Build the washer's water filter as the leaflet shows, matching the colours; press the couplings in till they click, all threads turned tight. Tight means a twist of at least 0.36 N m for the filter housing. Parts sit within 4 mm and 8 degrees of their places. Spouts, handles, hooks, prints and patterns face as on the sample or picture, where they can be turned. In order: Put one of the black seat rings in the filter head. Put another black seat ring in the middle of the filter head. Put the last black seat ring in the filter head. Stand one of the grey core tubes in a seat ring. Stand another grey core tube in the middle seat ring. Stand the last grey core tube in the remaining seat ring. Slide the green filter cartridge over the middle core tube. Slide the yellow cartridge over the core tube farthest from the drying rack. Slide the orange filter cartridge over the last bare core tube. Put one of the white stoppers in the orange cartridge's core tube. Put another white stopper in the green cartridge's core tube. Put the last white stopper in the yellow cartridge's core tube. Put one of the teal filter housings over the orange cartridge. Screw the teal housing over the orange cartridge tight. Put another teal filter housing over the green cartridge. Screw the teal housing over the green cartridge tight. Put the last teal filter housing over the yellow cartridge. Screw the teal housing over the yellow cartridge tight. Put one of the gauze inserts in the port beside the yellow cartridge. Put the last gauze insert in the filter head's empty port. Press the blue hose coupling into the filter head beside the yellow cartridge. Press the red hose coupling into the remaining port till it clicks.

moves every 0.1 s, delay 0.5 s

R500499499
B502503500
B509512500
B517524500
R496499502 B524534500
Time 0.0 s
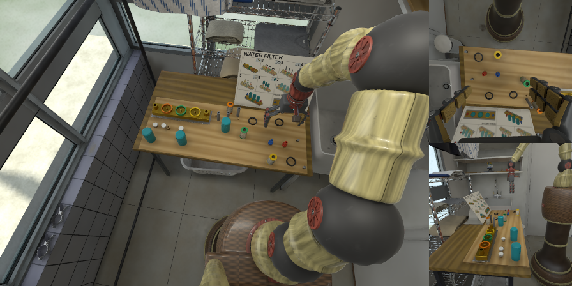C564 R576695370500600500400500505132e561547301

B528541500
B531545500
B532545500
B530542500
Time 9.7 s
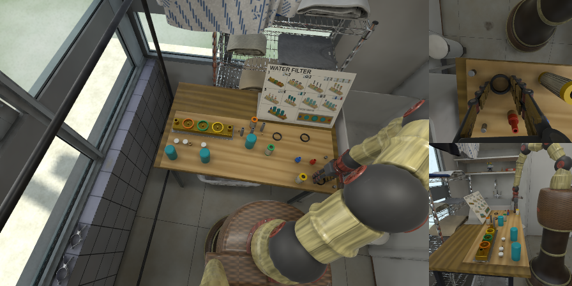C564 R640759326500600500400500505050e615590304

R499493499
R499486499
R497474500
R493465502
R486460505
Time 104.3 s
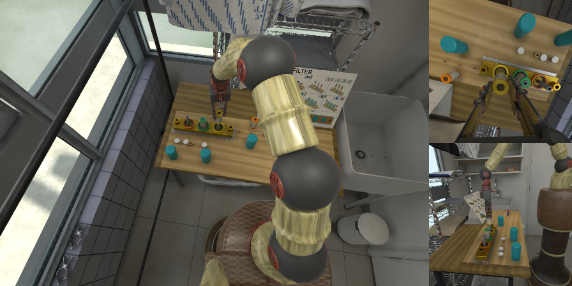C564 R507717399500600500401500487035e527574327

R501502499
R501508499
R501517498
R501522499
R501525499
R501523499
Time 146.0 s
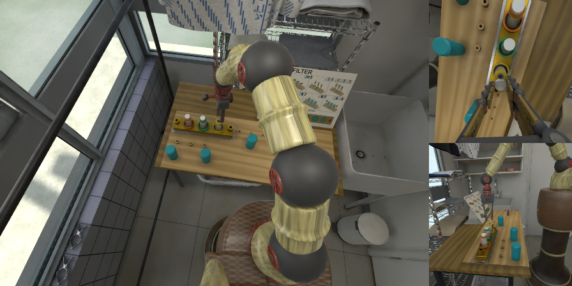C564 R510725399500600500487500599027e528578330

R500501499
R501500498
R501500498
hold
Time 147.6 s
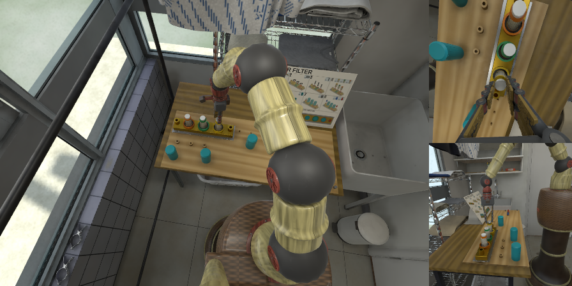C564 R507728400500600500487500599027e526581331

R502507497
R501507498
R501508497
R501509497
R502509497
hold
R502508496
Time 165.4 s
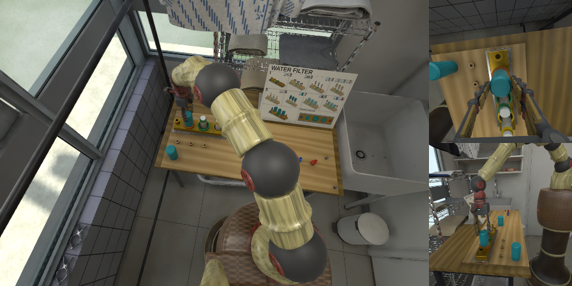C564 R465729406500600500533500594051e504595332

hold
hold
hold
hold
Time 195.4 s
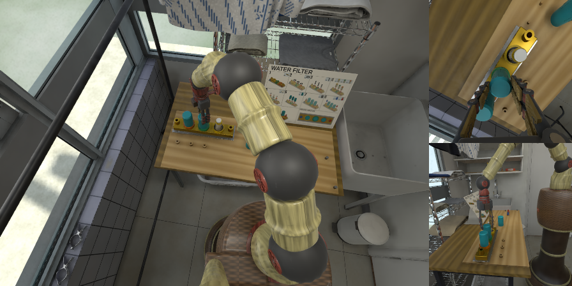C564 R486730402500600501535501406051e515587331

R500498499500552501500
R500498499500552501500
R501498499500552501500
R501498499500552501500
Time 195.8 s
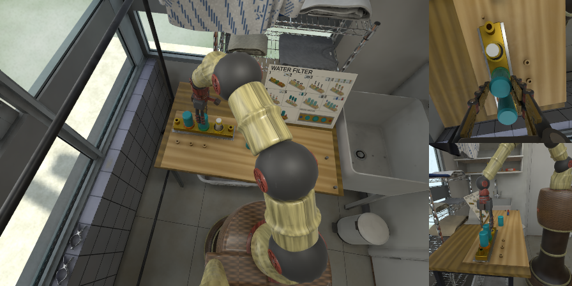C564 R486730402500600501459501409051e515587331

R501498499500552501500
R501498499500552501500
R501498499500552501500
R501498499500552501500
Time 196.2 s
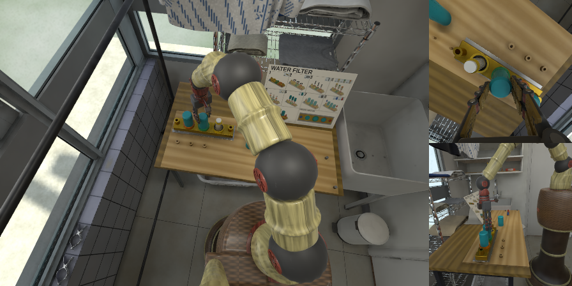C564 R486730402500600500406500465051e514587331

R501498499500551500500
R501498499501551500500
R501498499501552500500
R502498499500552500500
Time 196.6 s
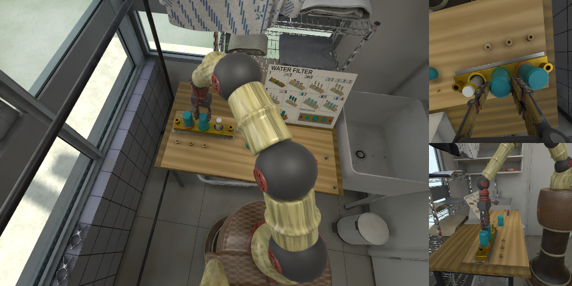C564 R486730402500600500409500542051e515587332

R502498499500552500500
R502498499500552500500
R502498499500552500500
R502498499500551500500
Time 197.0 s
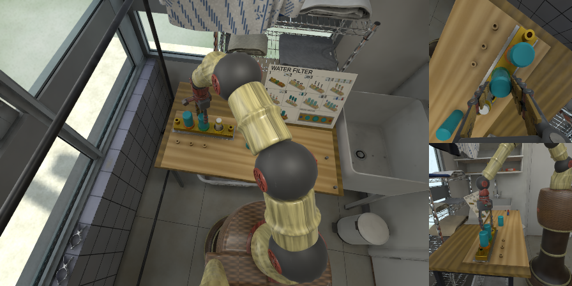C564 R486730402500600500465500594051e515587332

R502498498500548500510
R502498498500530500500
R502498498500510500500
hold
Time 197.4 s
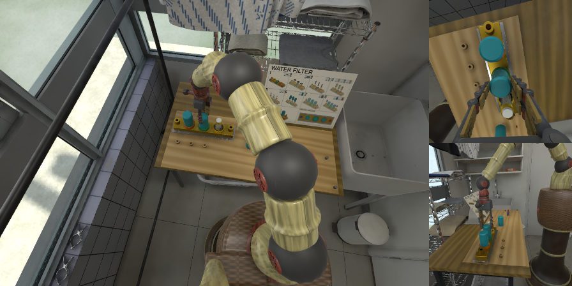C564 R486730403500600500542500591051e515587332

hold
hold
hold
R500498499
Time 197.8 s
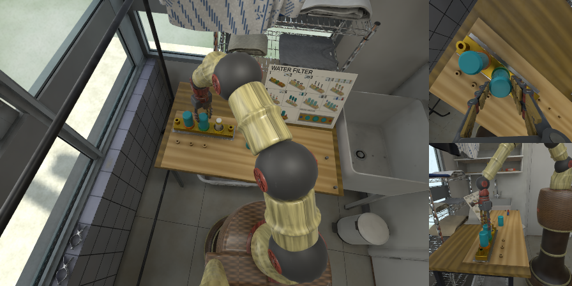C564 R486730402499600500584500555051e515587331

hold
hold
hold
R501498499500479500500
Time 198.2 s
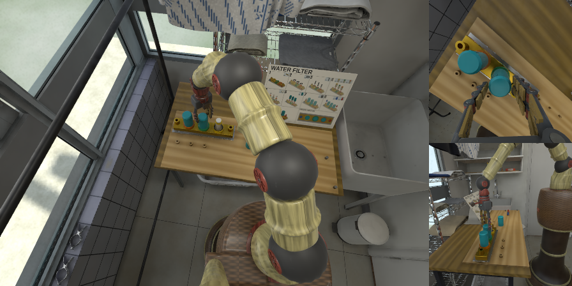C564 R486730402499600500584500555061e515587332

R501498499500457500500
R501498499500449500500
R501498499500448500500
R501498498501448500500
R501498498501448500500
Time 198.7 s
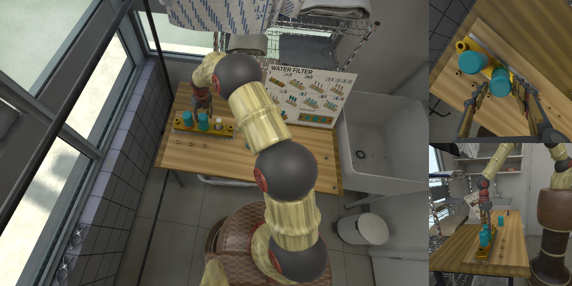C564 R486730402500600500584500555061e515587331

R501498499500448500500
R501498499500448500500
R501498499500449500500
R501498499500449500500
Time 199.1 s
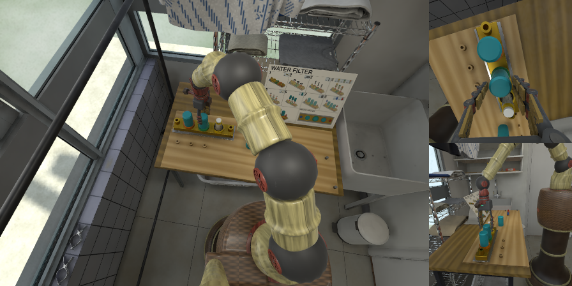C564 R486730403500600500527500596061e515587332

R501498499500448500500
R501498499500448500500
R501498499500449500500
R501498499500449500500
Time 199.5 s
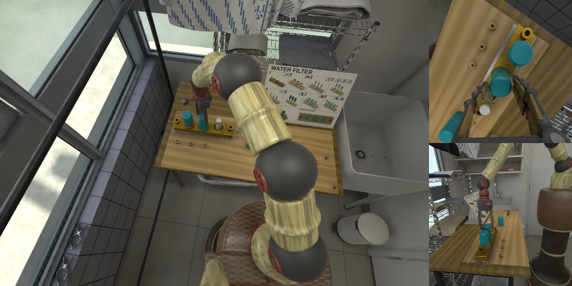C564 R486730403500600501451499587061e515587331

R501498499500448500500
R501498499500448500500
R501498498500448500500
R501498498501448500500
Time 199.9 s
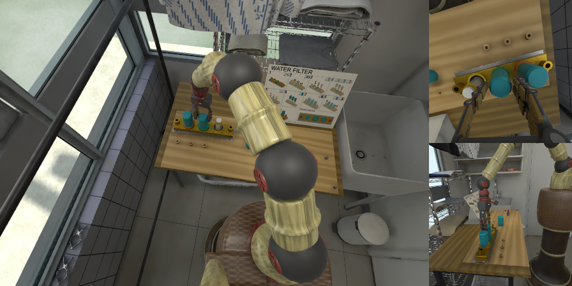C564 R486730402500600501404500527061e515587331

R501498499501449500500
R501498499500449500500
R501498499500448500500
R501498499500448500500
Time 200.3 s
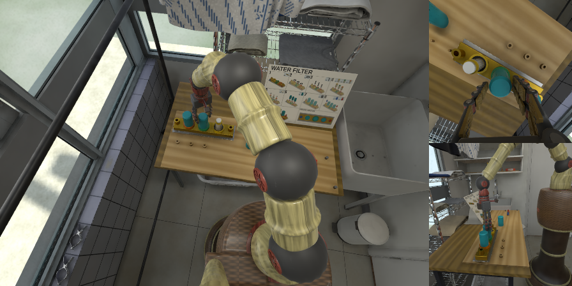C564 R486730403500600500413500451061e515587332

R501498499500448500500
R501498499500449500500
R501498498501449500500
R501498498501448500500
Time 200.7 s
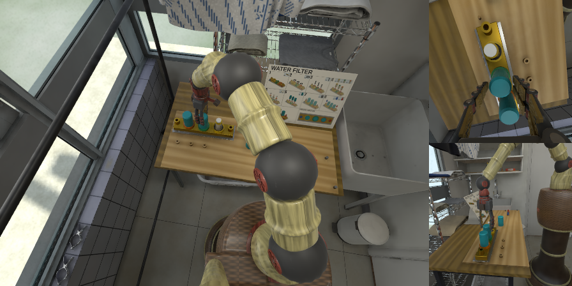C564 R486730403500600500473500404061e515587332

R501498499500448500500
R501498499500448500484
R501498499500449500500
R501498499500452500500
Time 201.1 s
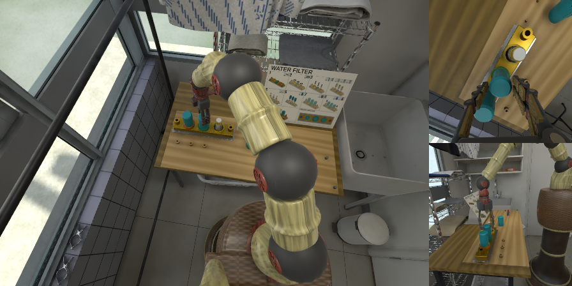C564 R486730403500600500549500413061e515587332

R500498499500470500500
R501498498500493500500
R501498498500520500500
R501498498500542500500
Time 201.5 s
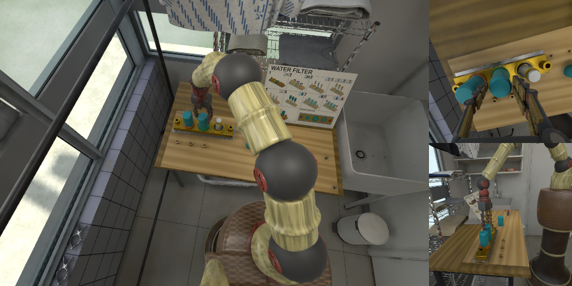C564 R486730403500600501596500473061e515587332

R501498498500551501500
R501498498500552501500
R501498498500552500500
R501498498500552501500
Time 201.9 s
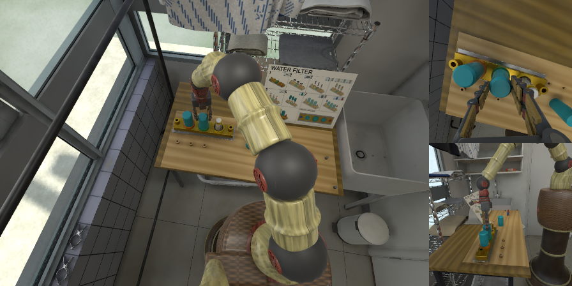C564 R486730403500600501598500517052e514587331

R501498498500552501500
R501498498500552501500
R501498498500552501500
R500498498500552501500
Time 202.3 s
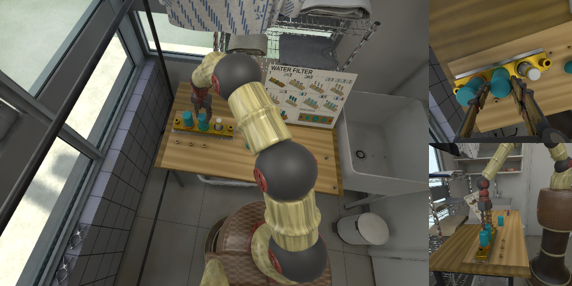C564 R486730402500600501587500450051e515587331

R500498498500552500500
R500498499500551500500
R500498499500551500500
R500498499500552501500
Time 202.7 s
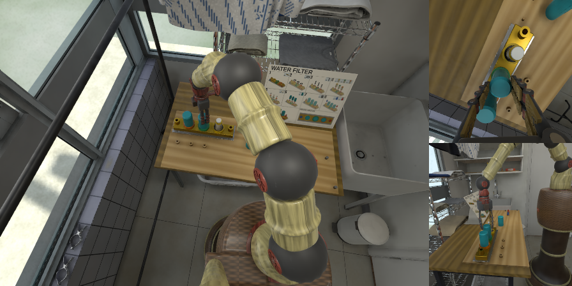C564 R486730402500600500526500403051e515587331

R500498499501552501500
R500498499501552500500
R500498499500552500500
R500498499500552500500
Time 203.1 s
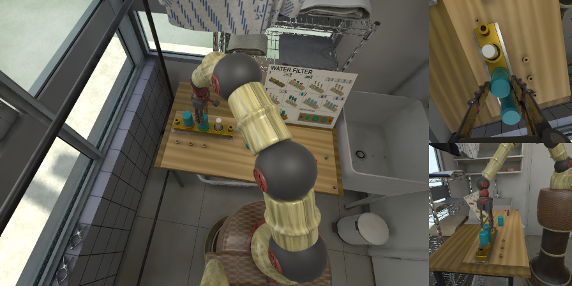C564 R486730402500600500450500413051e514587331

R501498499500552500500
R501498499500552500500
R501498499500552500500
R501498499500552500500
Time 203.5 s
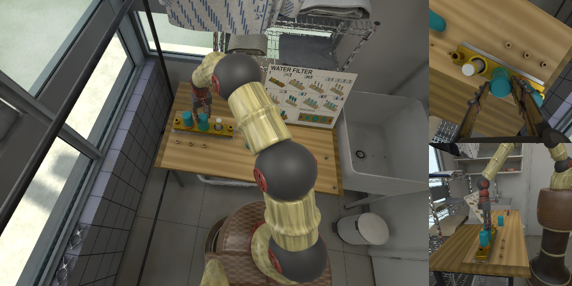C564 R486730402500600500403500474051e514588332

R501498499500552500500
R501498499500551500500
R501498499500551500500
R501498499500552500500
